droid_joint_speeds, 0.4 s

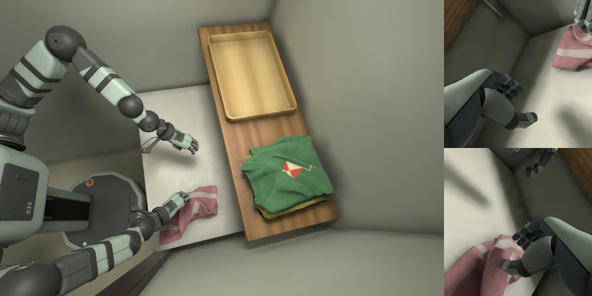R joints 130 0 11 109 -16 21 -40, 547 -49 108, 22 5 -97, 72 66 20, 38, tips 13 14 104, 18 65 105, 3 65 105, -11 65 102. L joints 123 35 47 103 31 12 -44, 587 140 164, 13 -4 -99, -93 34 -14, 41, tips 12 -12 104, 17 -66 105, 3 -67 106, -10 -67 102. Torso joints 674. Base. Camera 617 -123 965, 13 31 -94, 99 -11 10

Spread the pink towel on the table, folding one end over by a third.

[-0.11, -0.13, -0.07, -0.37, -0.10, -0.58, -0.28, 0.53, 0.000, 0.000, 0.000, 0.000, 0.000, 0.000, 0.000, 0.000, 0.000, 0.000, 0.000, 0.000, 0.00, 0.00, 0.00, 0.00, 0.00, 0.00, 0.00, 0.48, 0.000, 0.000, 0.000, 0.000, 0.000, 0.000, 0.000, 0.000, 0.000, 0.000, 0.000, 0.000, 0.000, 0.000, 0.000, 0.000]
